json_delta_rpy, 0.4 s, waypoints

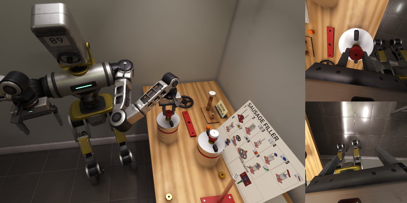R 295 -171 362, 0 0 -100, 0 -100 0, 110. L 278 379 207, 1 0 -100, -26 -97 -1, 38. Base. Camera 864 66 891, -69 26 -67, 37 93 -1

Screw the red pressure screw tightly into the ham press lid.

{"right": {"position": {"x": -0.1, "y": -0.1, "z": -0.1}}, "left": {"rotation": {"roll": 0.4, "pitch": 0.3, "yaw": -48.7}, "grip": 0.24}}
